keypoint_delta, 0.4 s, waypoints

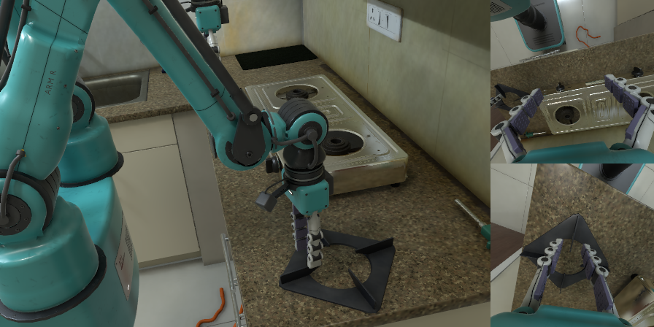R 58 548 608, 0 100 0, -34 0 94, 40. L -108 334 1018, 0 100 0, -17 0 99, 116. Camera 619, -5 50 86, 99 10 0

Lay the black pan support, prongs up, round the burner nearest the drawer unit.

R500544500 L499499500500499499500499499
